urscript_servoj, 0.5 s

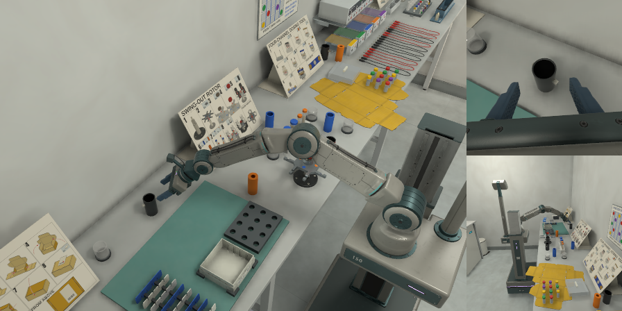R joints 83 61 25 61 -23 15 -3, 357 -773 934, 38 -63 -68, -85 -53 1, 70. Torso joints 511. Base. Camera 1043 35 2083, -59 -42 -69, -57 82 -1
servoj([1.4538, 1.0662, 0.4321, 1.0606, -0.3968, 0.2694, -0.0501])
rq_move(93)
set_torso([0.511])
set_base([0.000, 0.000, 0.0000])

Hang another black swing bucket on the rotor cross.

servoj([1.4287, 1.1386, 0.4368, 0.9525, -0.3986, 0.3051, -0.0672])
set_base([0.000, 0.000, 0.0001])
